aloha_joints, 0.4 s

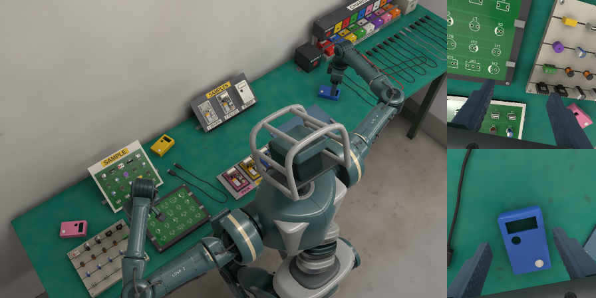R joints 113 82 -113 73 94 -91 -43, 404 -597 53, 0 1 -100, -55 83 1, 70. L joints 125 90 -104 129 -91 101 -142, 344 392 133, 22 13 -97, -1 99 14, 60. Torso joints 263. Base. Camera -417 558 1474, 49 -33 -81, -60 -80 -3
[2.181, 1.564, -1.816, 2.252, -1.583, 1.767, -2.487, 0.55, 1.967, 1.424, -1.964, 1.280, 1.637, -1.592, -0.742, 0.64, 0.263, 0.000, 0.000, 0.000]

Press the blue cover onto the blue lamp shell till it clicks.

[2.181, 1.563, -1.817, 2.252, -1.583, 1.767, -2.487, 0.55, 1.951, 1.422, -1.945, 1.299, 1.632, -1.597, -0.419, 0.95, 0.263, 0.000, 0.000, 0.000]
